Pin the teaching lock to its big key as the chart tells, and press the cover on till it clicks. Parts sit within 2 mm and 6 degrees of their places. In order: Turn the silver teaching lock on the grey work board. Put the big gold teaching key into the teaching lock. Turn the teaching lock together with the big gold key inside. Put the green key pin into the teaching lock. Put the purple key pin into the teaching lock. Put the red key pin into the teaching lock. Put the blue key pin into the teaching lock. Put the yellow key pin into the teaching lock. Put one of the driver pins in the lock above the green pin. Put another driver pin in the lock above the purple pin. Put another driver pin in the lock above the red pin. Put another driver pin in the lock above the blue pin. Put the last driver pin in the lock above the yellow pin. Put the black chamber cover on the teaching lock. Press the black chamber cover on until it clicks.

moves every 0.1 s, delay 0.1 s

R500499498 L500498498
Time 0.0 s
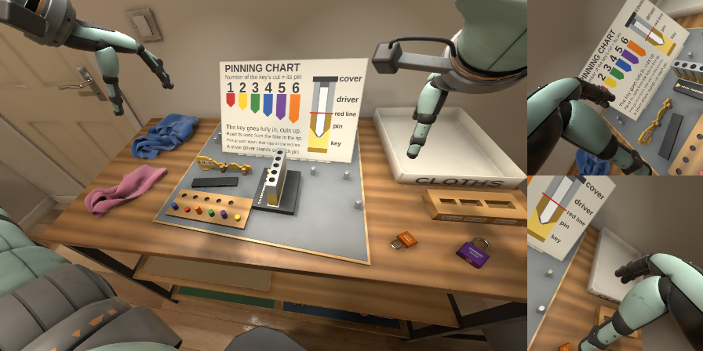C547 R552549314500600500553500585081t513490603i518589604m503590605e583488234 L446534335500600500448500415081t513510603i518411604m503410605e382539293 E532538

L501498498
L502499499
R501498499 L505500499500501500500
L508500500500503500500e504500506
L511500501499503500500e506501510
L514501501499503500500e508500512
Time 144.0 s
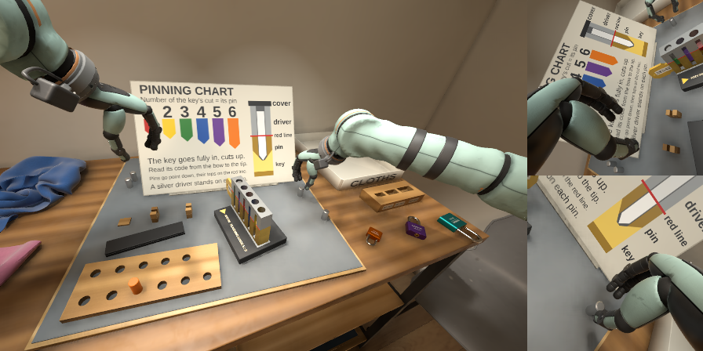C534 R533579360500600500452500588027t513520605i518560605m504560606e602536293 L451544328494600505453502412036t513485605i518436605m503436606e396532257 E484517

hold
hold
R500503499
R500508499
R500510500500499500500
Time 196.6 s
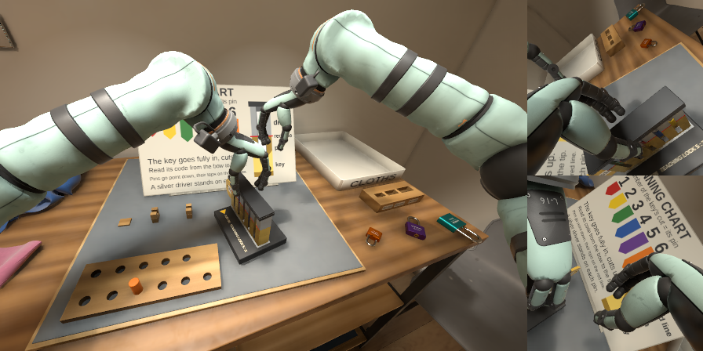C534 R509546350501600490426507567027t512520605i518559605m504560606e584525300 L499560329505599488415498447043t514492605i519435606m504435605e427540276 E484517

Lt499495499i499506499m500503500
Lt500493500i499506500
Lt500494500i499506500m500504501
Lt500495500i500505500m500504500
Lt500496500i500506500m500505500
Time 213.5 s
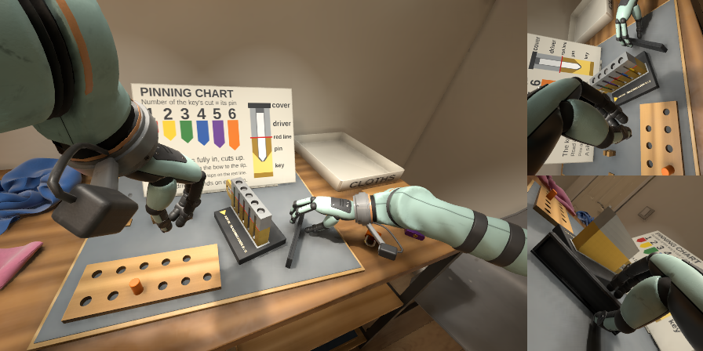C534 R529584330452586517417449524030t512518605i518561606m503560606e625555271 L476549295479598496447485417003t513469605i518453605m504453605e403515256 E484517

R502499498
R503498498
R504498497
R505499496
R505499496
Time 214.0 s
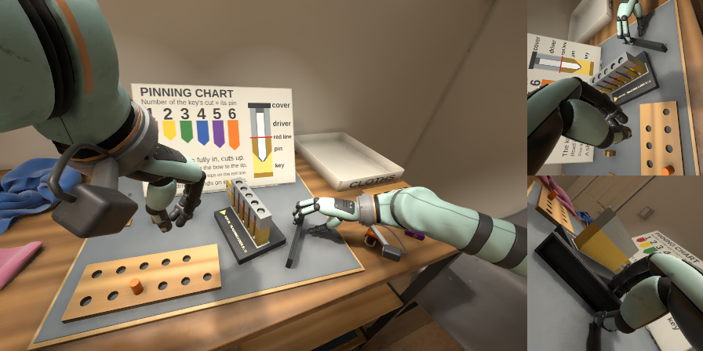C534 R531585329452586517417449523030t512518605i518561606m503560606e626555269 L476549295479598496447485417003t513469605i518453605m504453605e403515256 E484517

R505498497
R506498497
R506498497
R505498497
R505498496e502504497
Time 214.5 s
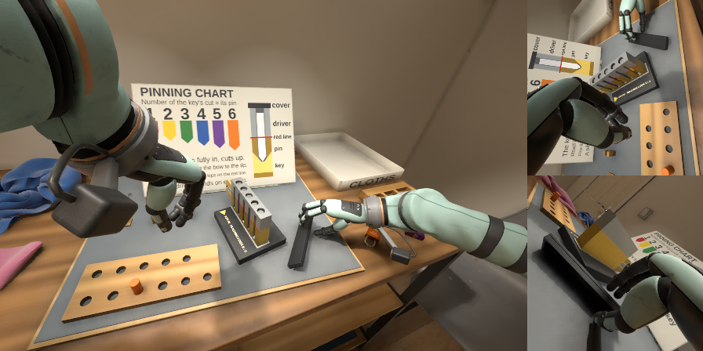C534 R534585328452586517417449523030t512518605i518561606m503560606e627554266 L476549295479598496447485417003t513469605i518453605m504453605e403515256 E484517

R505499496e502508497
R503499498e502509497
R502498498e499506501
R501498497500501500500e499503501
Re499504501
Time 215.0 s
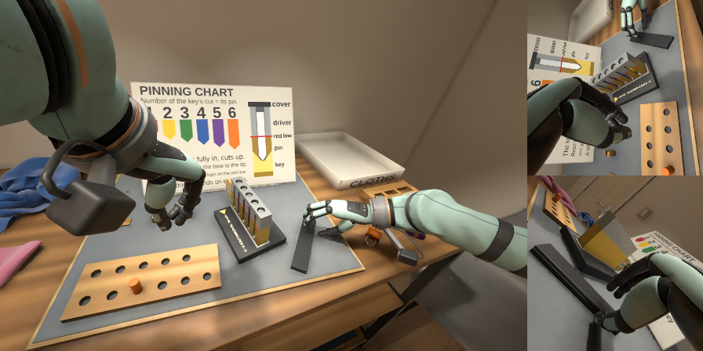C534 R536584327452586517417449524030t512518605i518561606m503560606e628556264 L476548295478598496447485417003t513469605i518453605m504453605e403514255 E484517

R500498499500500500500
hold
hold
R499493499t501496500i500504500m500504500
R499488498t501493500i500506500m500507500
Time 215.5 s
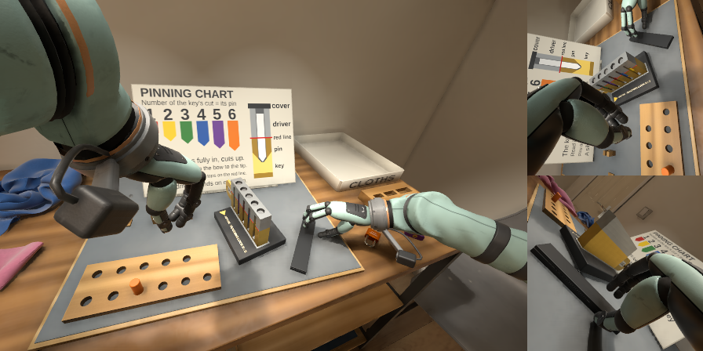C534 R536584327452586517418449524031t512518605i518562606m503561606e628557264 L476549295479598496447485417003t513469605i518453605m504453605e403515256 E484517

R499485497499500498500t500494500
R497484497498500495500
R494489495497501491500
R493495493495501488500
R492497492494501486500
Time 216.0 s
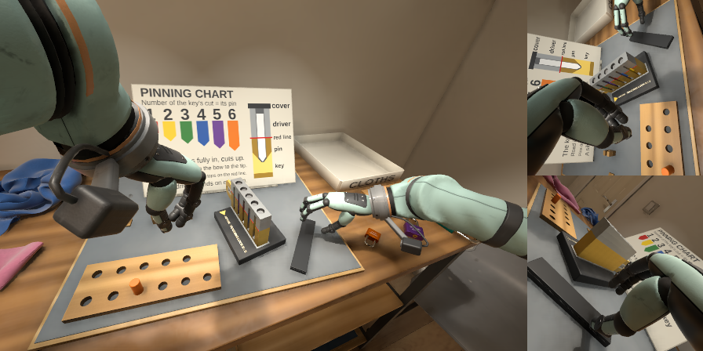C534 R534579326463592512412461527042t513512605i518566606m503567606e626545268 L476549295478598496447485417003t513469605i518453605m504453605e403515256 E484517

R492498493495502485500
R492498493495502484500
R492498493494501484500
R492499494495501487500
R493500495497501490500
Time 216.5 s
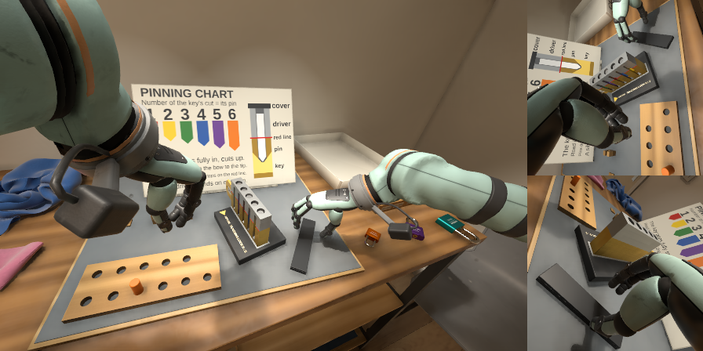C534 R531580322491600503406491532043t513512605i518567606m503567606e619545278 L476549295478598496447485417003t513469605i518453605m504453605e403515256 E484517

R496505496498501494500
R499509497
R500506498
hold
R499499499500500499500
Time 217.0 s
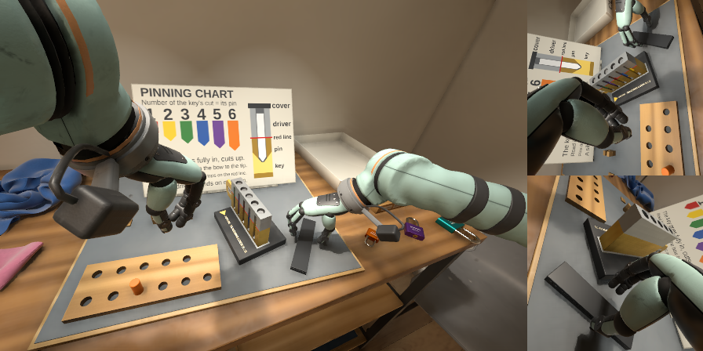C534 R530583322497600501406497533043t513512605i518567606m503567606e618547280 L476549295478598496447485417003t513469605i518453605m504453605e403515256 E484517

hold
hold
R500503498
R500508498
R500510499500500501500
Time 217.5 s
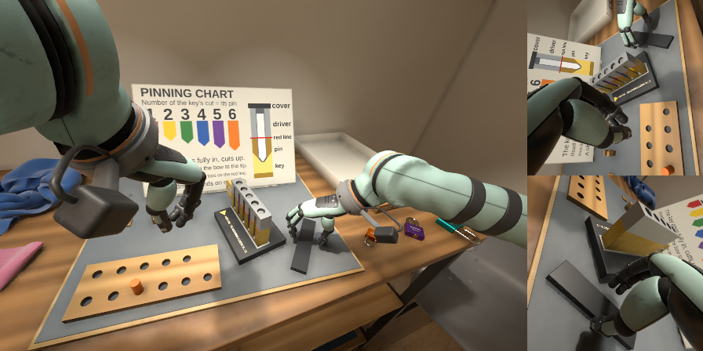C534 R530585321497600501406497533043t513512605i518567606m503567606e618547280 L476549295479598496447485417003t513469605i518453605m504453605e403515256 E484517

R500510499
R500505498
hold
R499500499
hold
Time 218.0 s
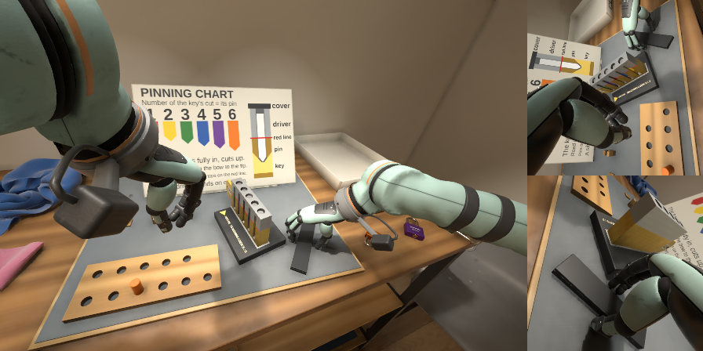C534 R530588322497600501406497533043t512512605i518567606m503567606e618549280 L476549295479598496447485417003t513469605i518453605m504453605e403515256 E484517

Rt501499500
Rt501500500i500494500m500494500
Rt502508500i500489500m500489500
Rt503513500
hold
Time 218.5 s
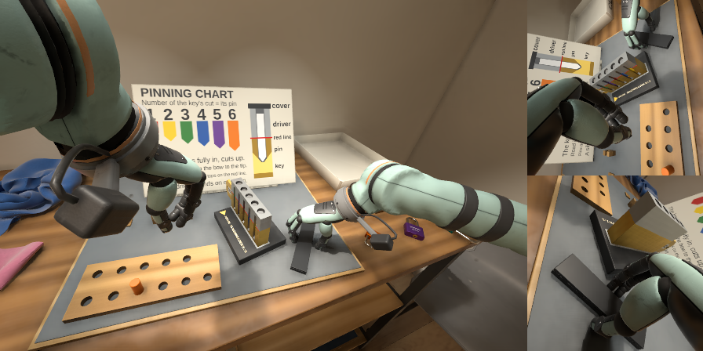C534 R530588322497600501406497533032t512513605i518558606m503558606e618549280 L476549295479598496447485417003t513469605i518453605m504453605e403515256 E484517

Rt502511499
Ri500498499m500499499
Ri500497499
Ri500496498m500498499
Ri500495498m501498499
Ri500495498
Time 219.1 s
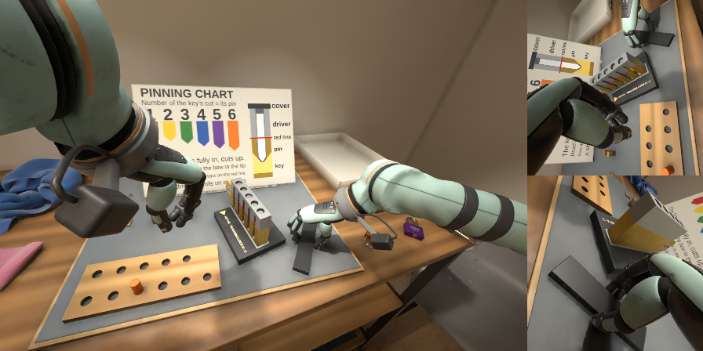C534 R530588322497600501406497533028t513515605i518556605m503557605e618549280 L476549295479598496447485417003t513469605i518453605m504453605e403515256 E484517

Ri500495499
Ri500496500m500499500
Ri500497501m499499501
Ri499497501m498500502
hold
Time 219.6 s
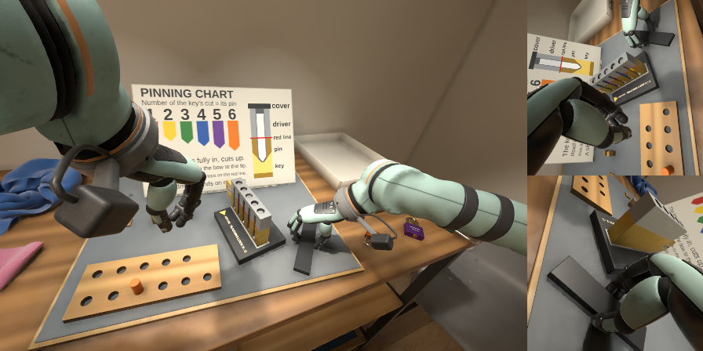C534 R530588322497600501406497533028t513515605i518555606m504557606e618549280 L476549295479598496447485417003t513469605i518453605m504453605e403515256 E484517

R499500499i499497499
R499496499i499497498m500500499
R499491499i500500498m501500497
R499484499501499500500i501500498m502500497
R497478499501497500500i502497498m503498496
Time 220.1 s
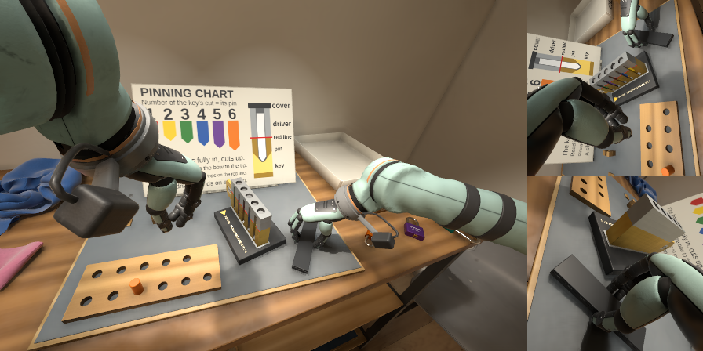C534 R530586321497600501406497533028t514517605i517558605m503558605e618547280 L476549295479598496447485417003t513469605i518453605m504453605e403515255 E484517

R492474500500493500500t501508499i501494498m502496497
R488473502500488500500t501509499i501492499m501495499
R484474503500485500500i499490500m499494502
R483474504500484500500m498491502
R482474504500483500500
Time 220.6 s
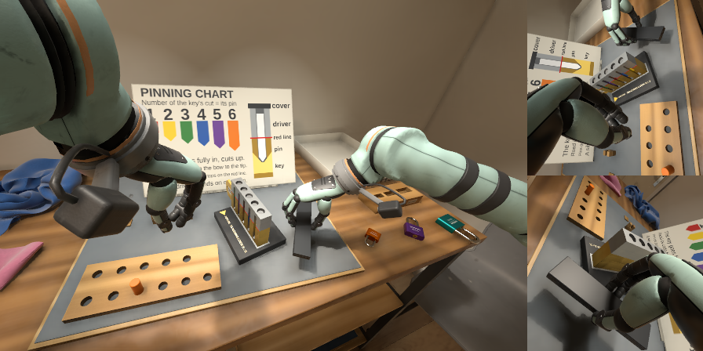C534 R524572323497600500401497514027t514517605i519556606m505556605e610548289 L476549295478598496447485417003t513469605i518453605m504453605e403515256 E484517

R482474503500483500500
R482474502500483500500
R481476503500483500500
R478483505501483500500
R475490506501483500500
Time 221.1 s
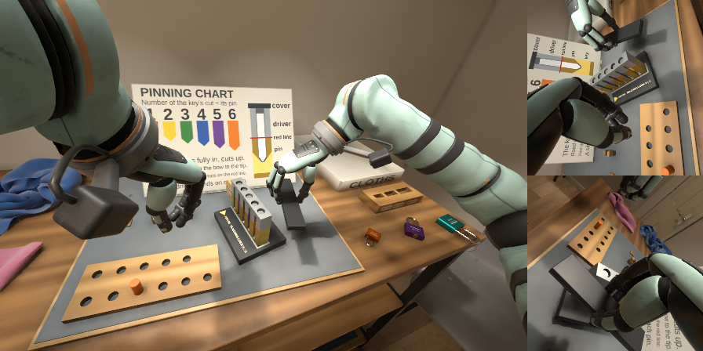C534 R514559326497600499402497480026t515515606i518554606m503554607e593546300 L476549295478598496447485417003t513469605i518453605m504453605e403515256 E484517

R472494506500483500500
R471497506500484500500
R476500505501487500500
R483502503501490500500
R491505500501494500500
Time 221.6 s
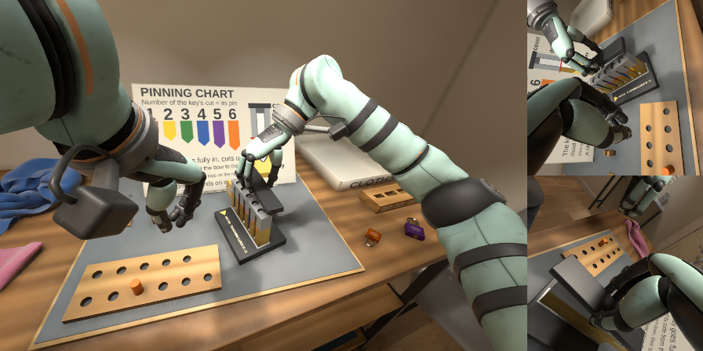C534 R501558329498600498412497452026t515515606i518554606m503554607e574545307 L476549295479598496447485417003t513469605i518453605m504453605e403515255 E484517

R497507499
hold
R501500499
hold
hold
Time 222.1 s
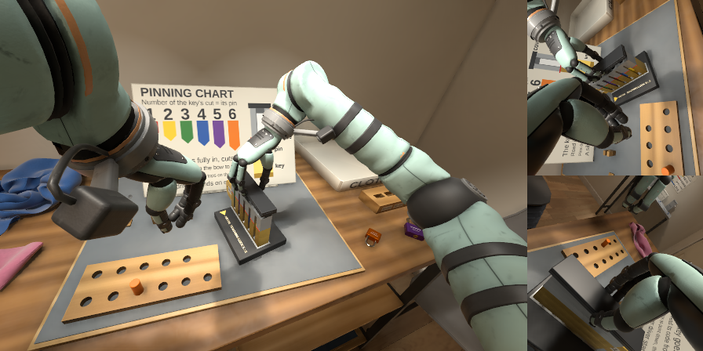C534 R499561330498600498414497449026t515515606i518554606m503554607e574546307 L476549295479598496447485417003t513469605i518453605m504453605e403515255 E484517

R499499498500499501500
R498500498501498501500
R498501497501497501500
R498501497501497501500
hold
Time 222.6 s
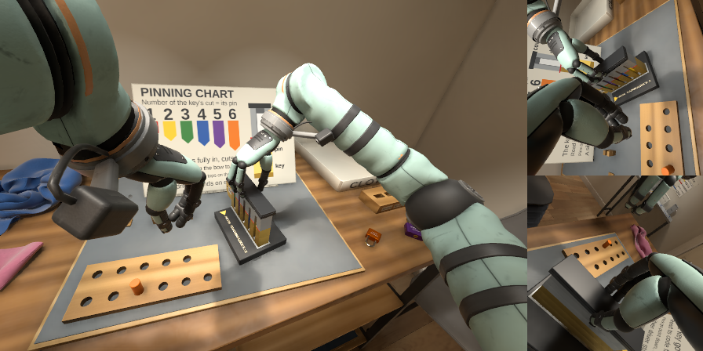C534 R498562329496600499416496446026t515515606i518554606m503554607e573547307 L476549295479598496447485417003t513469605i518453605m504453605e403515255 E484517

R499499498500499500500
hold
hold
R501499499
R501501499501500499500
R500502499
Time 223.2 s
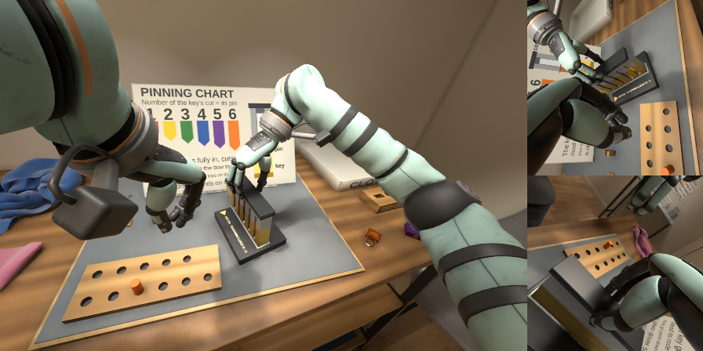C534 R498562329496600499417496445026t515515606i518554606m503554607e573548307 L476549295479598496447485417003t513469605i518453605m504453605e403515255 E484517

R500502499
R500502499
hold
hold
R500499499
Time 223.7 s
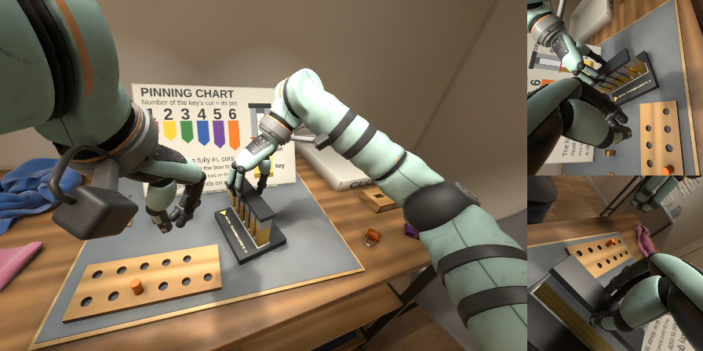C534 R498564329497600500417497445026t515515606i518555606m503554607e573548307 L476549295479598496447485417003t513469605i518453605m504453605e403515255 E484517

hold
hold
Rt500509499i500501499m500502499
Rt500503500i500501500m500501500
Rt500499500
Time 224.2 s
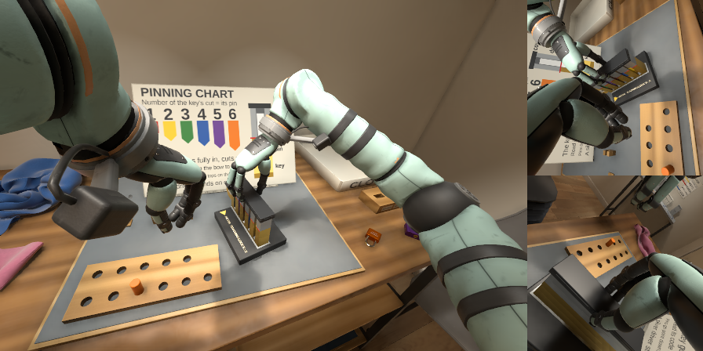C534 R498564329497600500417497445028t515516606i518556606m503556607e573549308 L476549295479598496447485417003t513469605i518453605m504453605e403515255 E484517

Rt500498500m500499500
Rt500497500i500501500m500501500
Rt500497500i500502500m500502500
Rt500496499i500506499m500506499
Rt499493499i500510499m500511499
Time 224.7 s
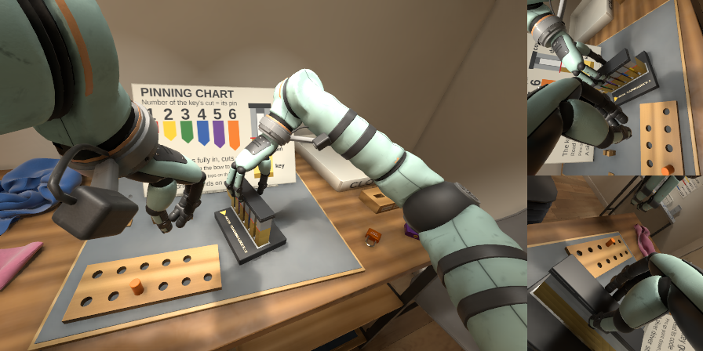C534 R498564329497600500417497445033t515512606i518558606m503557607e573549308 L476549295479598496447485417003t513469605i518453605m504453605e403515255 E484517

Rt498492499i500512499m500513499
Rt498496499
Rt499501499
Rt499502500m501501499
hold
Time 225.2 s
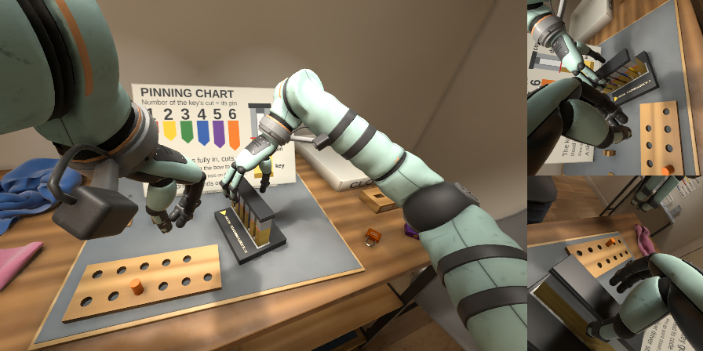C534 R498564329497600500417497445051t513508605i518571605m504571605e573549308 L476549295479598496447485417003t513469605i518453605m504453605e403515255 E484517

hold
Rt500501500i499500500
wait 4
R501495498
R501492498
R500491499
R500491499
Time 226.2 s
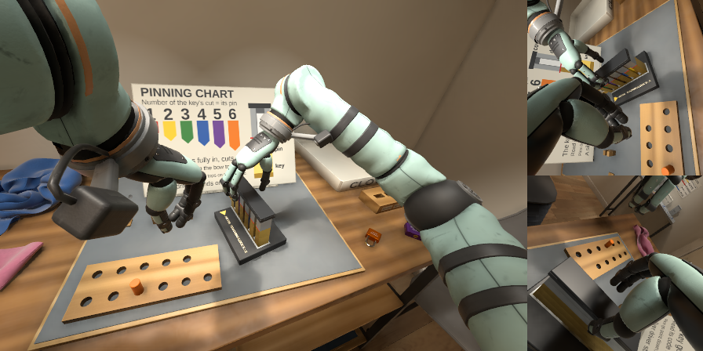C534 R498562329497600500416497445050t513508605i517571605m504571605e573547308 L476549295479598496447485417003t513469605i518453605m504453605e403515255 E484517

R502494499
R504497500
R503498500
hold
hold
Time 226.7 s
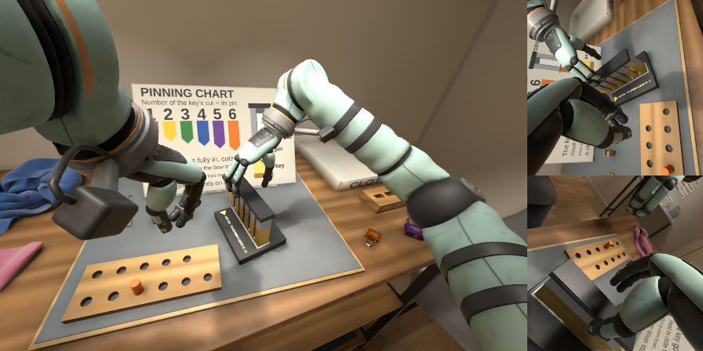C534 R499560330497600500417497445050t513508605i517571605m504571605e573546307 L476549295479598496447485417003t513469605i518453605m504453605e403515255 E484517

Rt500503500i500497500m500498500
Rt500505500i500494500m500495500
hold
Rt500504500i500495500m500495500
Rt500504500i500495500m500496500
Rt500504500m500496500
Rt500504500i500496500m500496500
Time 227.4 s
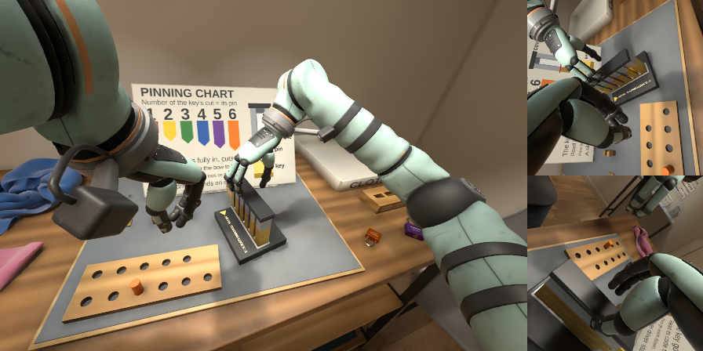C534 R499560330497600500417497445036t513514605i517562605m504564605e573546307 L476549295479598496447485417003t513469605i518453605m504453605e403515255 E484517

Rt500504500i500496500m500496500
Rt500504500i500496500m500496500
Rt500504500i500496500m500496500
Rt499505500i500496500m499496500
Rt499505500i500496500m499496500
